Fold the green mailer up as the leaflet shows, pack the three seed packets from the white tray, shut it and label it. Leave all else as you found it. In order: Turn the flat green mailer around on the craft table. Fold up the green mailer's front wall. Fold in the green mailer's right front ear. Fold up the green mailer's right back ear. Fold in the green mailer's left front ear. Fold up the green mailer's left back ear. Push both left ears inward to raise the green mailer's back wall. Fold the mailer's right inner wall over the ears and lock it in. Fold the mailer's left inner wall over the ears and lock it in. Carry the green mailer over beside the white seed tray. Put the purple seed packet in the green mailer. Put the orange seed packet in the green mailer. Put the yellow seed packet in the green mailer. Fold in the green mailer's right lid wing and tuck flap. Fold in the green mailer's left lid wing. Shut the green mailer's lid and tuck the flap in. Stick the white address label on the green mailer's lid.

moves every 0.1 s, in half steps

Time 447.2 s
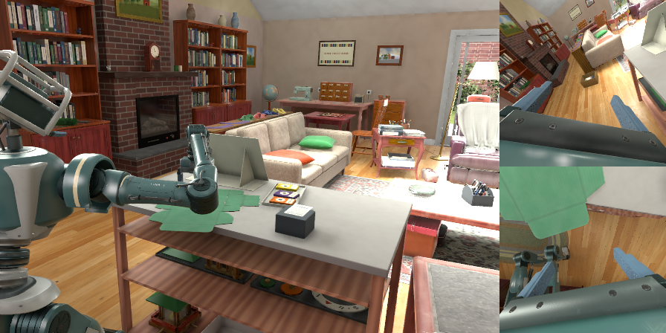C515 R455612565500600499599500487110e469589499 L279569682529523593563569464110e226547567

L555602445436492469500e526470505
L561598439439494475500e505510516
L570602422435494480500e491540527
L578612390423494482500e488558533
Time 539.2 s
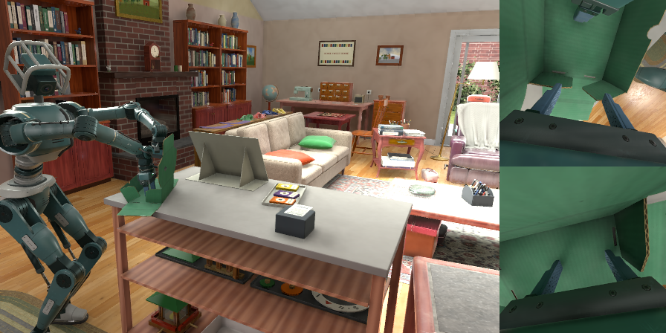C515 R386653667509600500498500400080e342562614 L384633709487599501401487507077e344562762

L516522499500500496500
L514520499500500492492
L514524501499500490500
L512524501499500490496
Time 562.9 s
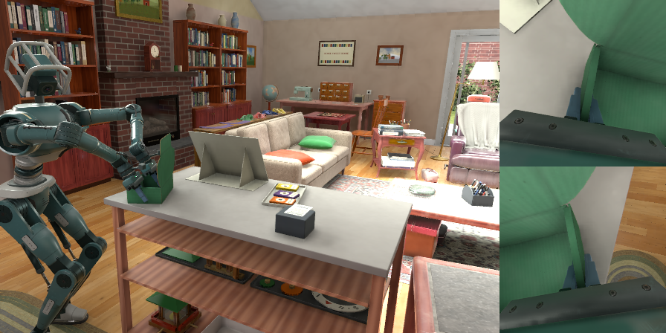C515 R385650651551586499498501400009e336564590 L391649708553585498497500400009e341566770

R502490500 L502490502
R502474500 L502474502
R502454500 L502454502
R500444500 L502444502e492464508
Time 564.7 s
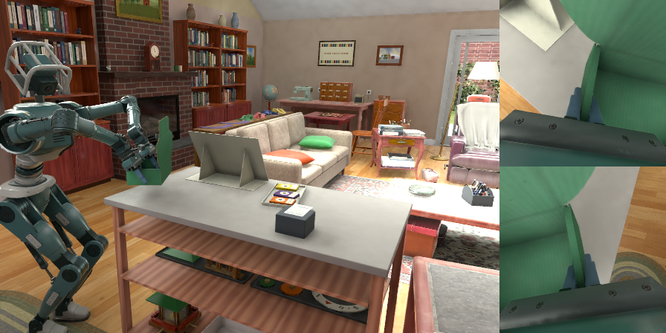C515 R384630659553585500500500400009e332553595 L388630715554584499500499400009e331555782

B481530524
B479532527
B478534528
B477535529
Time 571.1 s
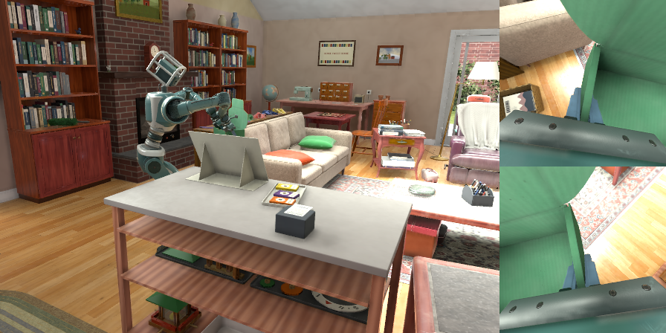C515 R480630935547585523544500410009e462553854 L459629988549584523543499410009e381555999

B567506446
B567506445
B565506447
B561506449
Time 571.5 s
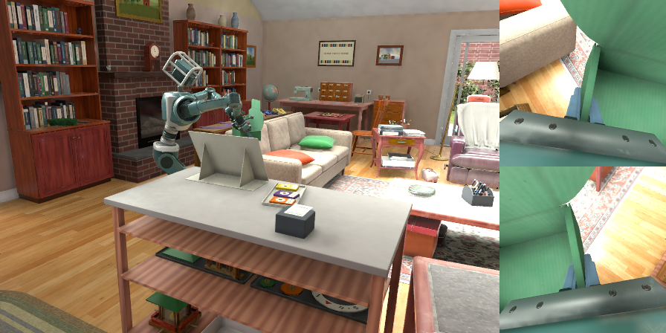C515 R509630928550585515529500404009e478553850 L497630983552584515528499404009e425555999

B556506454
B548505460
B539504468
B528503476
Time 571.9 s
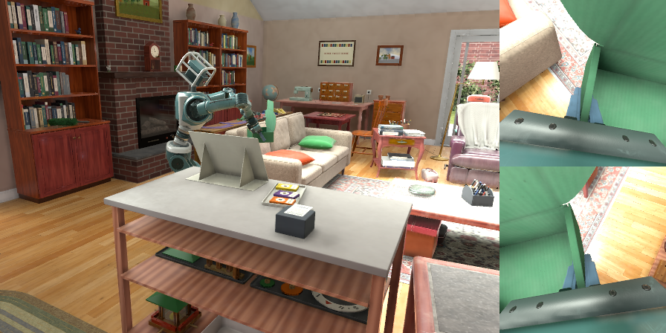C515 R530631919552585509517500401009e489553846 L524630975553584508516499401009e459555999

B517503486
B507501494
B505500497
B510499495
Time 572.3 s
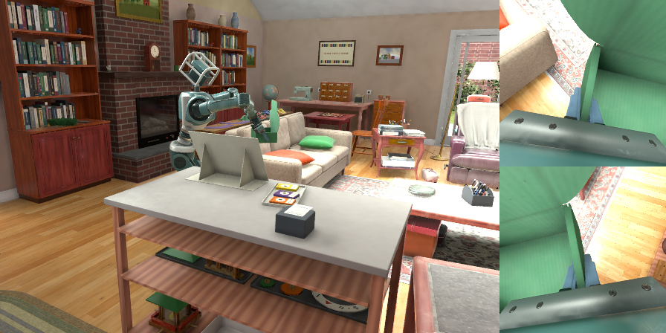C515 R534630916552585508514500401009e492553844 L530629973553584507513499401009e467555999

B518498490
B526496486
B533495482
B540495479
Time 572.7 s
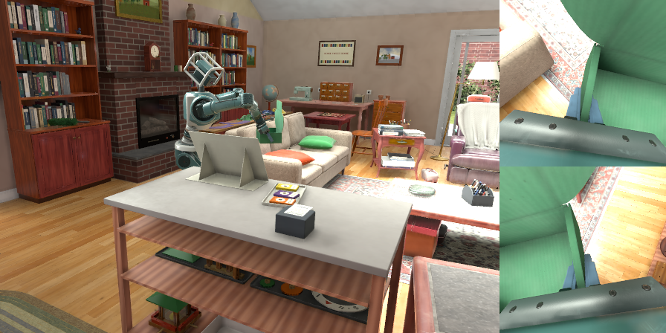C515 R544630911553585506510500401009e499553841 L542629968554584505509499400009e481555999

B546494475
B551493472
B556492469
B560491467
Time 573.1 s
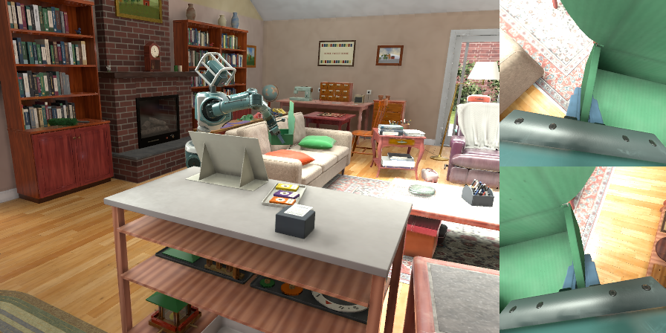C515 R561630900553585502503500400009e513553832 L563629957554584501503499400009e511555999

B564491465
B567490464
B569490462
B571489461
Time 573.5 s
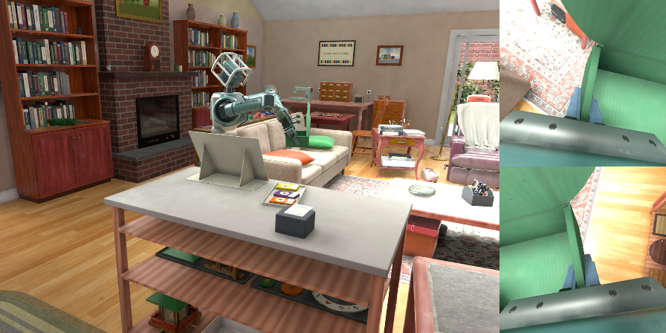C515 R589630880552585496491500400009e531553819 L598629936553584494491499400009e549555999

B572489460
B572489460
B571489460
B570489461
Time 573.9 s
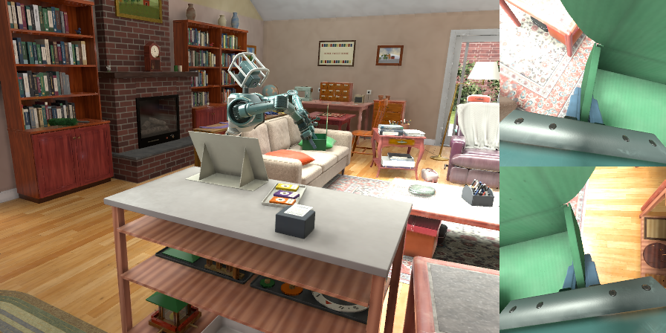C515 R613630856552585489480500402009e549553803 L629629910552584488479499402009e589555985

B568489463
B566490464
B562491466
B558492468
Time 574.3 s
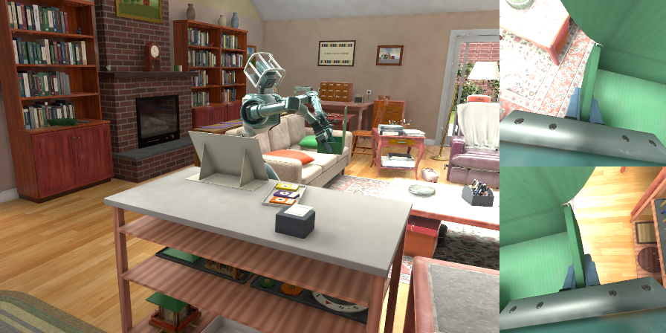C515 R633630831550585484469500405009e564553786 L655630884551584483468499405009e623555963

B553492471
B548493474
B542494477
B535496480
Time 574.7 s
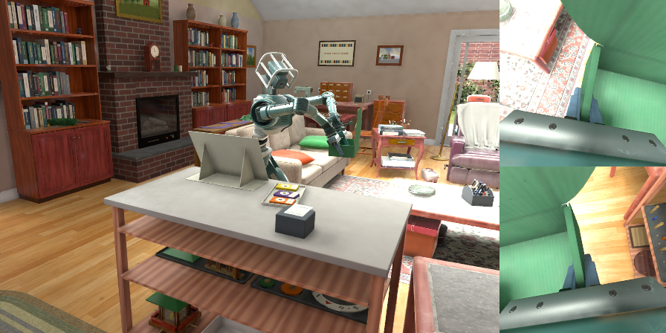C515 R646631812549585480462500408009e573553772 L672630863549584479461500408009e647555944

B529496484
B522497488
B515498492
B507499496
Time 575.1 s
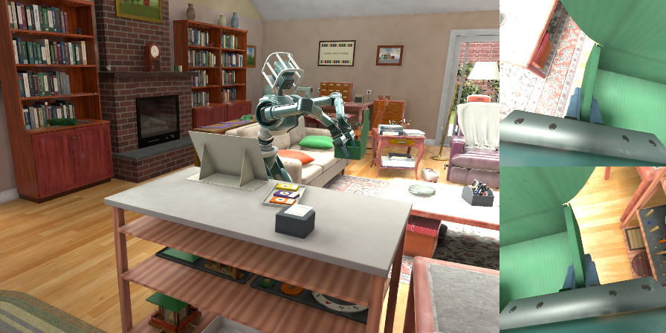C515 R652631802548585478458500409009e577553765 L680630852548584477457500410009e657555934

hold
hold
hold
hold
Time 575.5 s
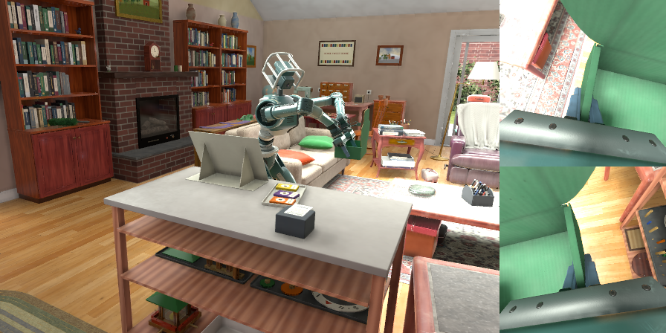C515 R652630802548585478458500409009e577553765 L680629852548584477457499410009e658555934

R500500500500500500500 L500500500500500500500
B501501498
B505504492
B511507483
B517511474
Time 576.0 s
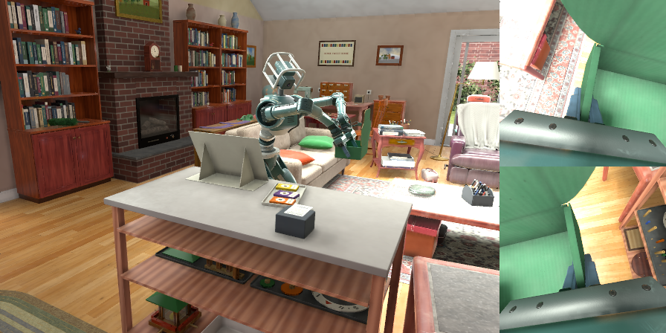C515 R652630800547585477456500410009e577553765 L681629849548584475455499411009e661555932

B522514466
B527517459
B532520452
B537523445
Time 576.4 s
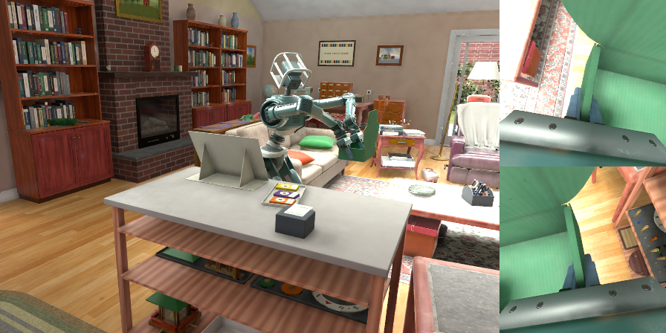C515 R655630791545585472447500415009e576553763 L688629837545584471446499416009e680555919

B541525438
B545526432
B548528428
B551530424
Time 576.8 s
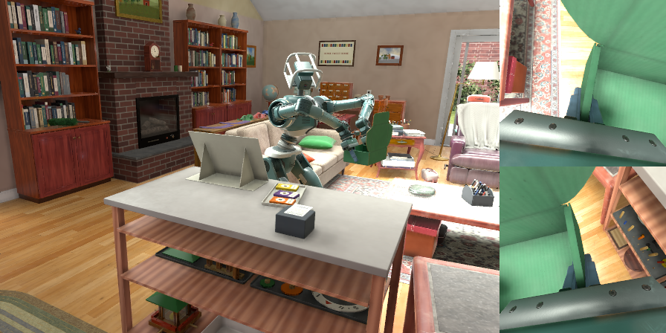C515 R657630770538585463430500429009e574553760 L700629807538584462429499429009e706555892

B553531421
B554531418
B555532417
B556532416
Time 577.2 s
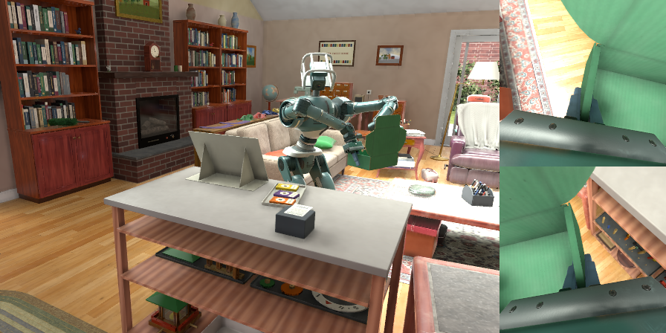C515 R653630747528585455415500448009e571553757 L704629773527584454414499448009e731555854

B557532416
B556532417
B554531419
B551530422
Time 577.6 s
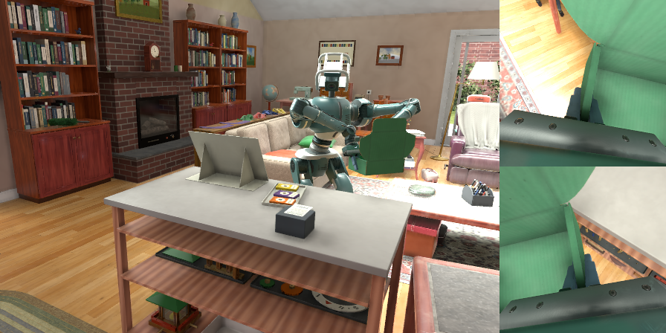C515 R645630725516585450405500470009e567553755 L700629737515584449404499471009e746555809

B549529426
B546528431
B543526436
B539523441
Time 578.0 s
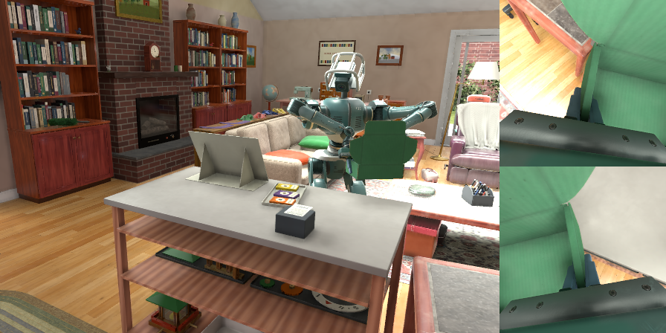C515 R633630708505585448400500491009e563553754 L690630709504584447400499492009e749555769

B534521447
B529518455
B524516463
B520513470
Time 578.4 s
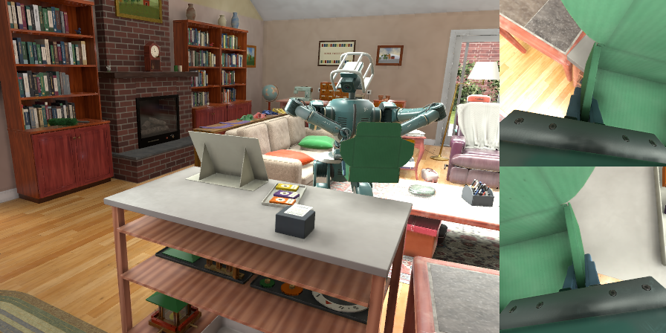C515 R624630699498585447400500503009e561553754 L681629693497584446400499504009e747555743

B514509478
B508505487
B504503495
B504504496
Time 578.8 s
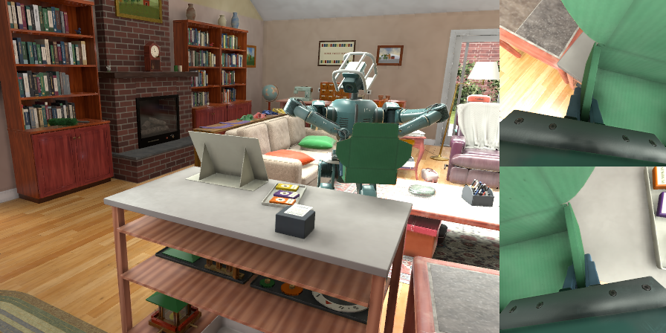C515 R620630696495585448400500509009e560553753 L676629686494584447401499510009e746555735

B509509490
B517515483
B524520476
B530525471
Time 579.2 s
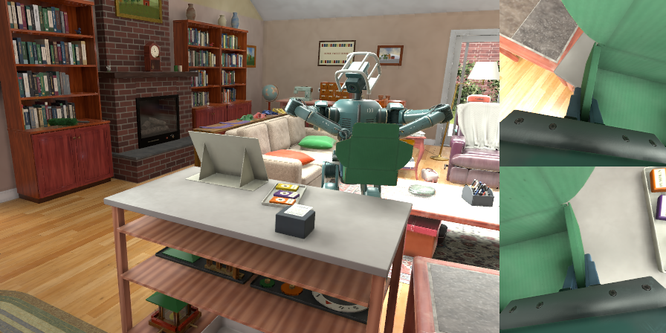C515 R619630691493585448401500514009e561553751 L674629679492584447401499515009e746555724

B534529466
B537532462
B539534460
B541535459
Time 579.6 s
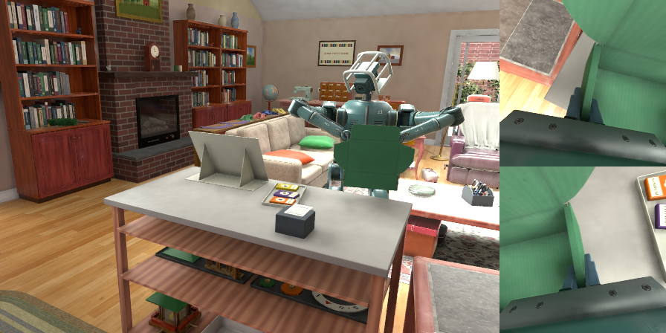C515 R616630679487585449403500524009e565553745 L670629661486584448403499525009e746555698

B541534459
B540533460
B537531463
B533528466
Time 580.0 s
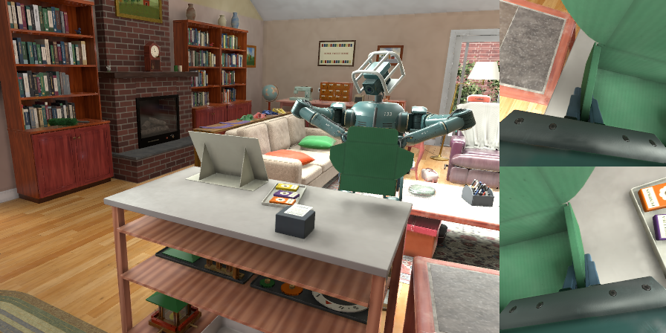C515 R611630667482585451406500535009e568553738 L663629643481584450406499535009e742555669

B528524471
B522520477
B516514483
B510508490
